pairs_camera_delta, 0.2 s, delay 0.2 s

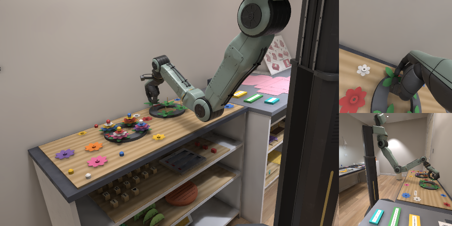R -93 -56 1392, 6 93 37, -41 -31 86, 2, tips 23 41 129, 25 69 131, 8 54 76, -13 52 68. Base. Camera 514, -6 -93 -37

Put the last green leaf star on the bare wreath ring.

position x=+1 y=+10 z=+3 grip=-2 thumb thumb_x=+0 thumb_y=+5 thumb_z=-3 index index_x=+1 index_y=-6 index_z=-3 middle middle_x=+0 middle_y=+0 middle_z=+0 ring ring_x=+0 ring_y=+0 ring_z=+0 | base forward=+0 left=+0 turn_left=+0.0
